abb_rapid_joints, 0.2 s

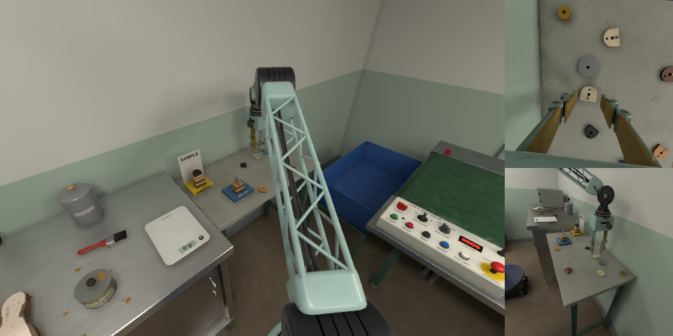R joints 37 68 49 0 63 59, 877 -634 58, 0 0 -100, -100 10 0, 62. Torso joints 156. Camera 45 152 779, 59 -53 -60, -67 -74 0
MoveAbsJ [36.8,67.8,48.9,0.2,63.5,58.7], vmax, fine, tool0;
g_MoveTo 61.9;
Set_torso [155.5];

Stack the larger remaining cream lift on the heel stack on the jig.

MoveAbsJ [36.8,67.7,49.2,0.1,63.1,58.7], vmax, fine, tool0;
